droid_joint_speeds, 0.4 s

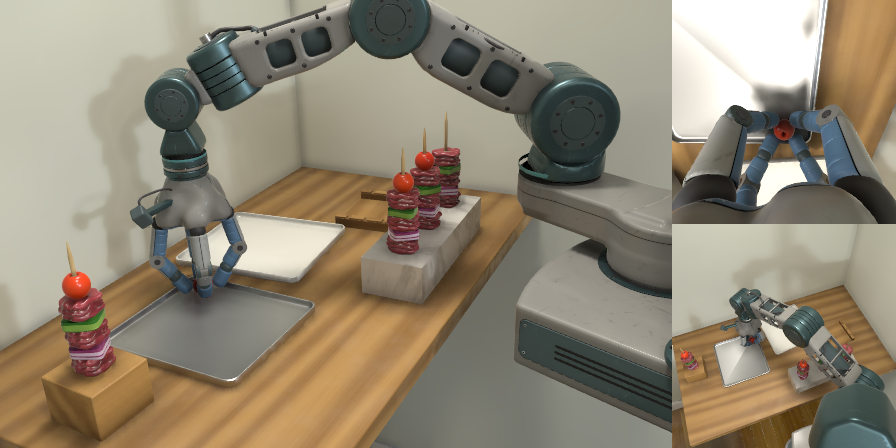R joints 8 -55 52 64 0 65 74, 565 345 27, -1 0 -100, 89 -45 0, 26, tips 0 -22 158, 23 0 158, 0 23 157, -23 0 157. Torso joints 511. Base. Camera -252 828 507, 68 -62 -40, -69 -72 -5

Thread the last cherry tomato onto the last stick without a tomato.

[0.11, -0.11, -0.11, 0.02, 0.00, 0.09, 0.00, 0.94, 0.000, 0.007, -0.004, -0.010, 0.000, -0.006, 0.000, -0.014, -0.006, 0.010, 0.000, -0.006, -0.002, 0.000, 0.000, 0.000]
